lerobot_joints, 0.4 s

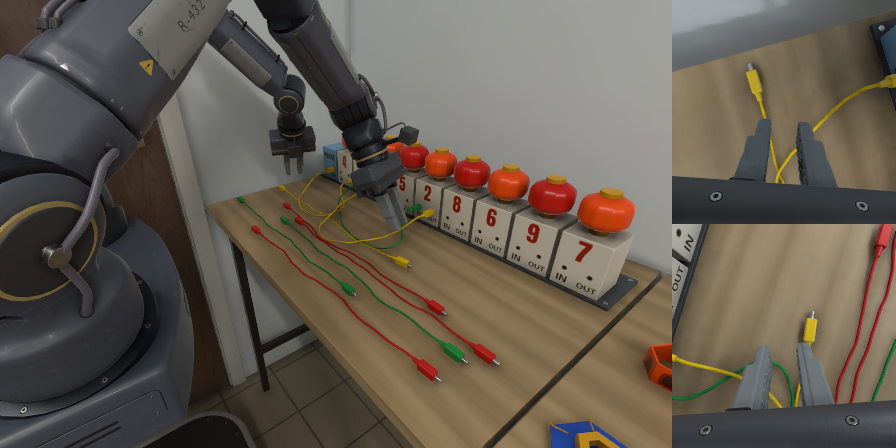R joints -33 63 -19 78 -33 54 113, 562 -87 73, 15 -38 -91, -93 -36 0, 21. L joints -5 48 -12 89 -53 44 104, 559 315 78, 15 39 -91, 93 -36 0, 21. Torso joints 495. Base. Camera 143 -515 379, 49 74 -46, 82 -57 -5
{"right_j1.pos": -32.9, "right_j2.pos": 63.3, "right_j3.pos": -18.7, "right_j4.pos": 77.6, "right_j5.pos": -33.1, "right_j6.pos": 54.0, "right_j7.pos": 113.1, "right_grip.pos": 19, "left_j1.pos": -4.8, "left_j2.pos": 47.7, "left_j3.pos": -11.8, "left_j4.pos": 89.2, "left_j5.pos": -52.7, "left_j6.pos": 44.3, "left_j7.pos": 104.1, "left_grip.pos": 19, "t1.pos": 494.7, "forward.pos": 0.0, "left.pos": 0.0, "turn_left.pos": 0.0}

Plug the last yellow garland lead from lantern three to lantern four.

{"right_j1.pos": -32.2, "right_j2.pos": 67.3, "right_j3.pos": -21.0, "right_j4.pos": 74.3, "right_j5.pos": -27.0, "right_j6.pos": 59.0, "right_j7.pos": 124.5, "right_grip.pos": 19, "left_j1.pos": -1.0, "left_j2.pos": 51.6, "left_j3.pos": -13.6, "left_j4.pos": 84.5, "left_j5.pos": -48.5, "left_j6.pos": 47.7, "left_j7.pos": 113.9, "left_grip.pos": 19, "t1.pos": 495.0, "forward.pos": -0.1, "left.pos": 0.0, "turn_left.pos": 0.0}
